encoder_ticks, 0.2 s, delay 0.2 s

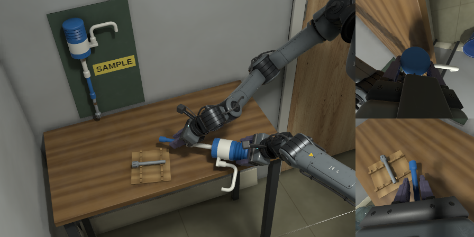R joints 42 19 -50 82 16 -89 -121, 673 -212 844, 54 -42 -73, -59 -81 3, 28. L joints 72 33 -94 110 -31 -22 -57, 475 -64 860, 33 -66 -67, 51 73 -46, 68. Torso joints 348. Base. Camera 902 807 1947, -17 -70 -69, -95 30 -7
2520,2270,1476,2977,2231,1038,674,28,2868,2424,974,3303,1699,1793,1395,68,348,0,0,2048

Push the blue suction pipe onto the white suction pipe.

2524,2270,1479,2982,2228,1032,673,40,2867,2425,974,3303,1702,1793,1392,58,348,0,0,2048
